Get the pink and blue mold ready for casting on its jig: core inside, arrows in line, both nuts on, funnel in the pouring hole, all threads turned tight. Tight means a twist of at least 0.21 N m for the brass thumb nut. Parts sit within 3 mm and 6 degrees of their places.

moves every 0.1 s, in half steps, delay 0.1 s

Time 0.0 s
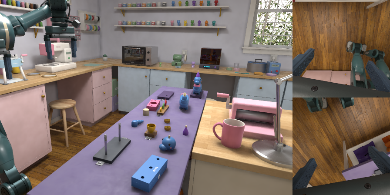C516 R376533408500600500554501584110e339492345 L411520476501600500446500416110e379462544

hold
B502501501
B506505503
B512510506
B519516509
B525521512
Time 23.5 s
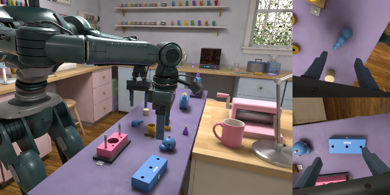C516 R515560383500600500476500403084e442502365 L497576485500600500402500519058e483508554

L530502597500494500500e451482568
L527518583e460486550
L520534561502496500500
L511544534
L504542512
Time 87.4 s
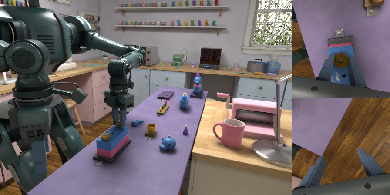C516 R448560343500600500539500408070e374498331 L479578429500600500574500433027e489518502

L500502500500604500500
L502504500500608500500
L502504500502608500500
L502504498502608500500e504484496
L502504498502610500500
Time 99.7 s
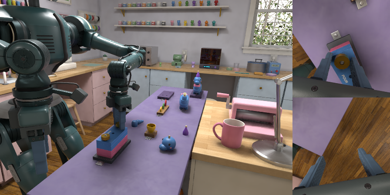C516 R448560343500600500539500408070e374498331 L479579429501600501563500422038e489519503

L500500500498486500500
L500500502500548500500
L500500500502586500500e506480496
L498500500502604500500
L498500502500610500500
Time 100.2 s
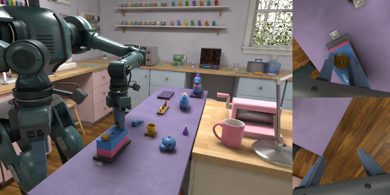C516 R448560343500600500539500408070e374498331 L479579429501600500534500406027e489517502

L498500502500610502492
L498500502502610500500e504480496
L500500502502612500500
L500502502502612500500
L498502502502610500500
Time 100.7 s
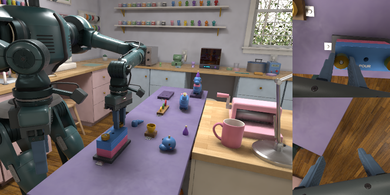C516 R448560343500600500539500408070e374498331 L479579429501600499436500423027e490513502

L498502502502610500500e504480494
L498502502502610500500
L498502502504610500500
L498502502504610500500
L498502502502612500500
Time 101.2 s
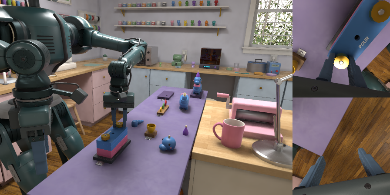C516 R448560343500600500539500408070e374498331 L479579429500600500400500505027e491510502

L498502502502612500500e502484498
L498502502502610500500
L498502502502610500500
L498502502502610500500
L498502502502610502500
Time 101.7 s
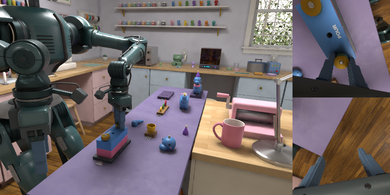C516 R448560343500600500539500408070e374498331 L480579429501600500454501589027e491507501

L498502502502610502500e500490494
L498502502502612500500
L498502504502612500500
L498502504502610500500e500492494
L498502504502610500500
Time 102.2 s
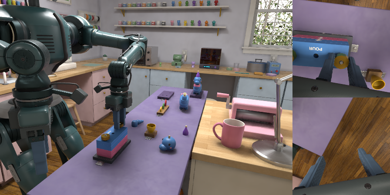C516 R448560343500600500539500408070e374498331 L480579429500600499553501585027e491505500

L498502504502608500500
L498502504504598500500
L498502504504580500500e500490494
L498502504502546500500
L498502504502516500500
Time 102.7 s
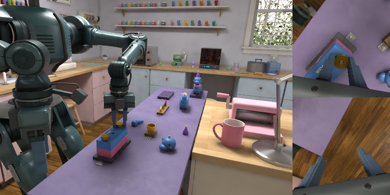C516 R448560343500600500539500408070e374498331 L479579429500600500599500515027e491503500

hold
hold
L500500500500500500500
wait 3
L498502502502466500511
L498502504502432500500
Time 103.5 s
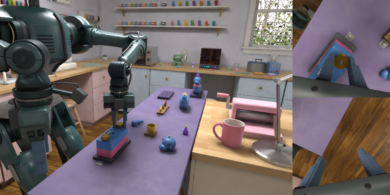C516 R448560343500600500539500408070e374498331 L479579429500600500599500512027e491503499

L498502504500410500500
L498502504500396498500e500504502
L498502504500388498500
L500500500500388500500
L500500498500390500500e500504504
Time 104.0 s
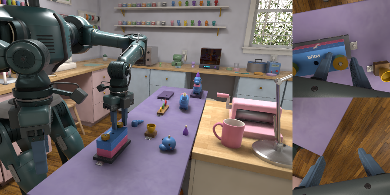C516 R448560343500600500539500408070e374498331 L479579429501600500558499582038e491505500

L502500498500390498500
L500500500500390498500
L500500500498390500500
L500500500498390500500e500506504
L500500500500390500500
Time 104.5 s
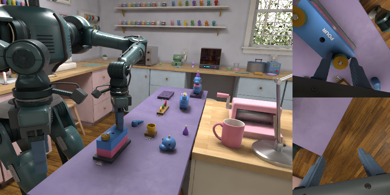C516 R448560343500600500539500408070e374498331 L479579429500600500459500591038e491508501

L500500500500390500500
L500500500500390500500
L500500500500390500500e498510500
L500500500500388498500
L500500500500388498500
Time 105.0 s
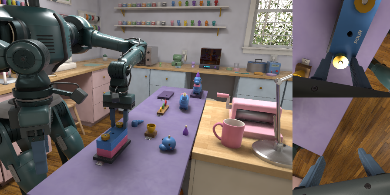C516 R448560343500600500539500408070e374498331 L479579429500600500401500512038e491510501

L500500500500390500500e498512502
L500500500498390500500
L500500500498390500500
L500500500500390500500e498512502
L500500500500390500500
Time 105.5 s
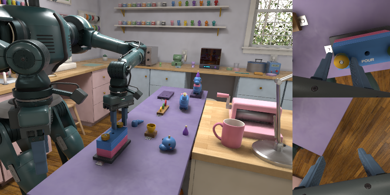C516 R448560343500600500539500408070e374498331 L479579429500600500440500420038e490514502

L500498498500390500500
L500500498500390500500
L500500500500390498500e496512502
L500500500498392498500
L500500500498402500500
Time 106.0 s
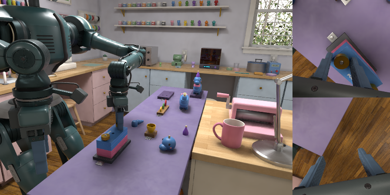C516 R448560343500600500539500408070e374498331 L479579429500600501538500407038e489518502

L500500500500426500483
L500500500500486500500e502496500
L500500500500548500500
L498500500502588500500
L498502500502604500500
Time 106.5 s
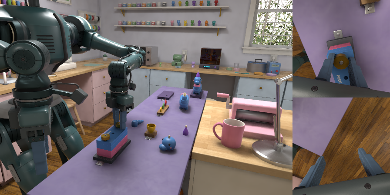C516 R448560343500600500539500408070e374498331 L480579429500600500560500420029e489519503

L498502502500610500500
L498502502500610502490e506478500
L498502502502610502500
L498502502502610500500
L498502502502610500500
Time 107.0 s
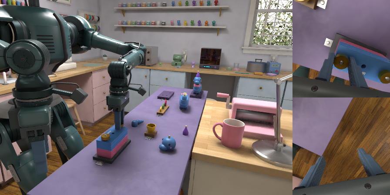C516 R448560343500600500539500408070e374498331 L480579429500600499473500404029e490515502

L498502502502612500500
L498502502502612500500e502484492
L498502502504610500500
L498502502504610500500
L498502502502610500500
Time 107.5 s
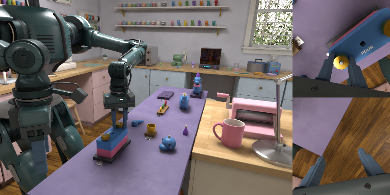C516 R448560343500600500539500408070e374498331 L479579429500600500401500485029e491511501

L498502502500610500500e502486496
L498502502502612500500
L498502502502612500500
L498502502502610500500
L498502504502610502500e502488500
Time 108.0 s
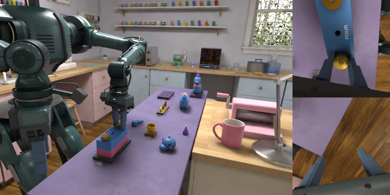C516 R448560343500600500539500408070e374498331 L479579429501600500429501570029e491508501

L498502504502612502500
L498502504502612502500
L498502504502610502500e500492494
L498502504502610500500
L498502504502610500500
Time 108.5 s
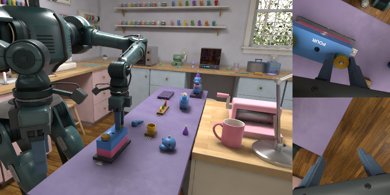C516 R448560343500600500539500408070e374498331 L479579429500600499534501594029e491505500

L498502504502610500500e500490494
L498504504502608500500
L498504504504598500500
L498504504504580500500
L498502504502546500500
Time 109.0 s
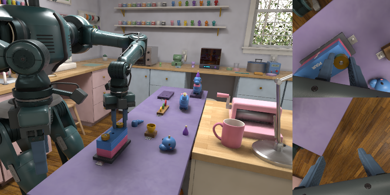C516 R448560343500600500539500408070e374498331 L479579429501600499595500532029e491504500

L498502504502516500500
hold
hold
L500500500500500500500
hold
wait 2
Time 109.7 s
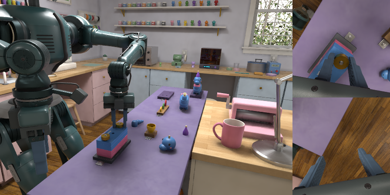C516 R448560343500600500539500408070e374498331 L479579429501600500599499512029e491503500

L498502502500466500510
L498502502500432500509
L498502502500410500500
L500502500500396500500e500502502
L502502500500390498500
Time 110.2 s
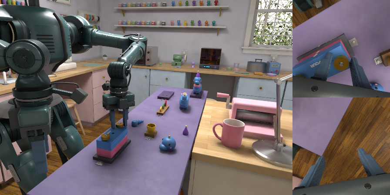C516 R448560343500600500539500408070e374498331 L479579429500600500580500560038e491505500

L502502498500388498500
L502502500500388500500
L504502500500390500500
L502502500500390498500e500504502
L502502500500388498500
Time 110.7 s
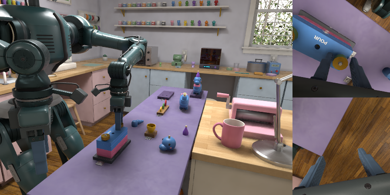C516 R448560343500600500539500408070e374498331 L479579429500600500490500599038e491508501

L502502500500388498500
L502500500500390500500
L500500500500390500500e498510502
L500500498500390500500
L500500498498388500500
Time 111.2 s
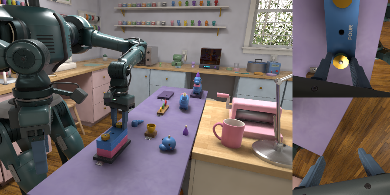C516 R448560343500600500539500408070e374498331 L479579429500600500409500541038e491510501

L498502500498390500500e498514504
L498500500500390500500
L500500500500390500500
L500500498500390498500e498510502
L500500500500390498500
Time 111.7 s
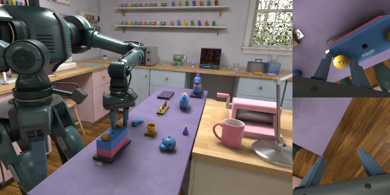C516 R448560343500600500539500408070e374498331 L479579429500600500418500443038e490514502

L500500500500388500500
L500500500498388500500
L500500500498390498500e496514502
L500500500500390500500
L500500498500390500500
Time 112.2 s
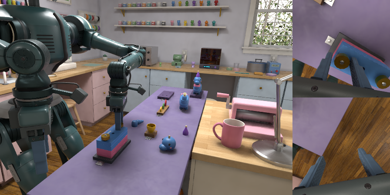C516 R448560343500600500539500408070e374498331 L479579429500600500518500402038e489519503

L500500498500392500500e496514502
L500500500498404500500
L500500500498426500484
L500500500500486500500
L500500500502548500500
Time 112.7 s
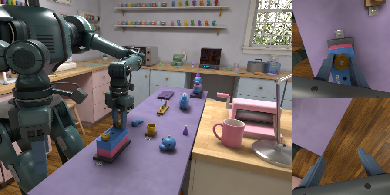C516 R448560343500600500539500408070e374498331 L479579429500600500578500438029e488522503

L498500500502588500500
L498500500500604500500e508476500
L498500502500610500500
L498500502502610500490
L498500502502610500500
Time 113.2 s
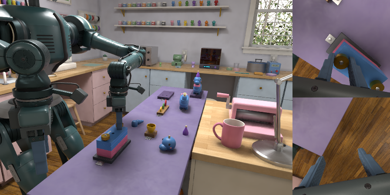C516 R448560343500600500539500408070e374498331 L479579429501600500493500400029e489518503

L498500502502612502500
L498502502502612502500e504482496
L498502502502610500500
L498502502502610500500
L498502502502612500500
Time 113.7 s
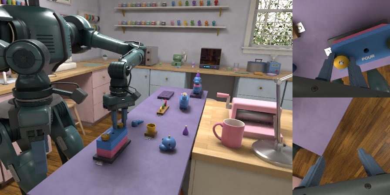C516 R448560343500600500539500408070e374498331 L479579429500600500416500446028e490514502

L500502500502610500500e504480496
L498502500502610500500
L498502500502612500500
L498502500502612500500
L498502500502612500500
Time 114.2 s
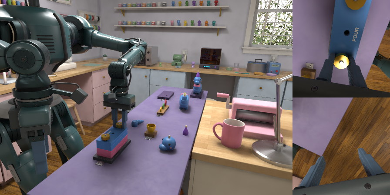C516 R448560343500600500539500408070e374498331 L480579429501600500411501545027e491510501

L496504500502612502500e502484498
L496504502502610502500
L496504502502610502500
L496504502502612502500
L496504502502612502500
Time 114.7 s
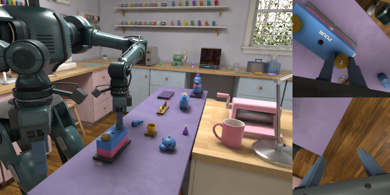C516 R448560343500600500539500408070e374498331 L480579429501600499504501600027e491507501

L496504504502610500500e500490492
L496504504502606500500
L502500500500468500490
L504500498500424500490
L504500498500458500490
